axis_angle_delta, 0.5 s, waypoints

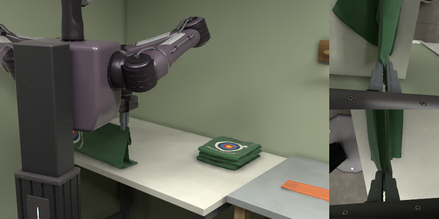R 318 -47 945, 0 0 -100, 94 -34 0, 3. L 468 345 943, 0 0 -100, -94 34 0, 4. Base. Camera -1099 -752 1422, 91 34 -25, 36 -93 2

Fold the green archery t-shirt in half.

right position: 2.0 -0.7 -2.5; rotation: 0.48 0.88 0.04 1.8; gripper: 0.1
left position: 1.7 -0.7 -2.7; rotation: 0.44 0.90 0.01 1.5; gripper: 0.2
base: 0.0 0.0 0.0
